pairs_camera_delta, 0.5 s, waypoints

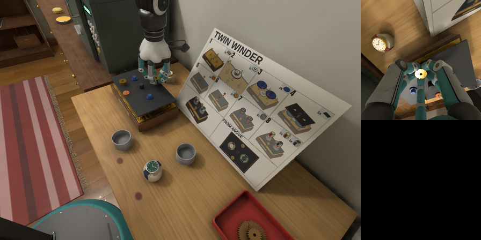R -87 -154 663, -5 65 76, -76 47 -46, 20, tips 0 -16 146, 16 -5 146, 10 15 146, -11 15 146, -17 -5 146. Camera 505, 5 -65 -76

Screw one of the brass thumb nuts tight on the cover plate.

position x=-4 y=+1 z=-1 rotation rx=-0.1 ry=+0.0 rz=-0.1 grip=-14 thumb thumb_x=-1 thumb_y=+9 thumb_z=-4 index index_x=-15 index_y=+3 index_z=-9 middle middle_x=-13 middle_y=-13 middle_z=-10 ring ring_x=+13 ring_y=-17 ring_z=-12 little little_x=+16 little_y=+9 little_z=-10
